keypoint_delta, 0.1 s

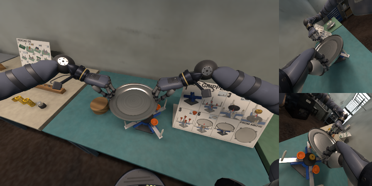R 94 363 308, -24 97 3, -97 -25 6, 0, tips 15 41 124, 24 54 125, 6 54 125, -10 43 56, -22 41 51. L -150 362 325, 24 97 -1, -97 24 7, 0, tips 15 -40 125, 24 -52 125, 6 -53 125, -10 -43 56, -22 -42 51. Base. Head -3 46. Camera 583, 0 72 69, 100 0 0

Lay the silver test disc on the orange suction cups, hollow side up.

R540502482500500500500500501t501512496i499497499m500494497r500500500l500500500 L540502488500500498500500498t501487495i498509496m500501500r500500500l500500500 B500500500 E500500
